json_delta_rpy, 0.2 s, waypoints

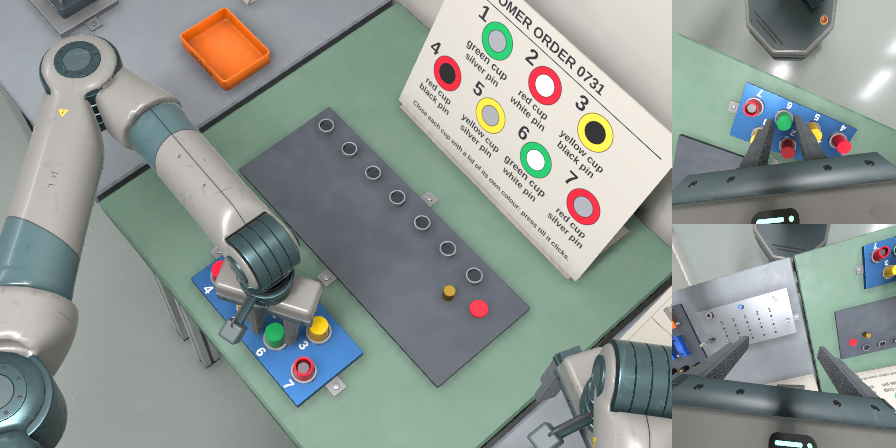R 662 38 216, 0 0 -100, 0 100 0, 128. L 383 341 48, 0 0 -100, -81 58 0, 39. Camera 323 -109 1267, 14 43 -89, 96 -30 1

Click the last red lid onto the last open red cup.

{"right": {"position": {"x": 0.1, "y": -0.1, "z": -0.1}}, "left": {"position": {"x": 1.1, "y": -0.1, "z": 10.9}, "rotation": {"roll": 0.0, "pitch": 0.0, "yaw": -0.3}}}
